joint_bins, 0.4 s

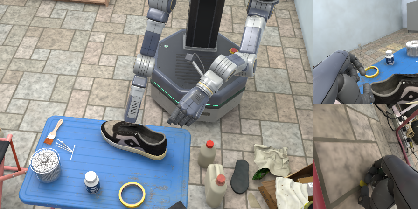R joints 20 36 -19 11 78 -25 -110, 573 -288 -2, 16 -18 -97, 80 60 2, 1, tips 18 34 106, 19 56 108, 6 44 69, -10 40 61, -21 39 55. L joints -17 78 -14 46 30 -58 14, 704 -146 613, 18 -54 -82, -88 28 -38, 8, tips 17 -31 106, 18 -64 108, 6 -43 74, -10 -40 66, -22 -39 60. Torso joints 23. Camera 1400 -169 1518, -64 -2 -77, -7 100 3

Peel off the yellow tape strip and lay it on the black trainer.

130 125 124 135 122 127 137 1 128 128 128 128 128 128 128 129 126 128 128 128 128 128 128 128 128 128 128 128 128 128 21 128 128 128 128 128 128 128 128 128 128 128 128 128 128 128 128
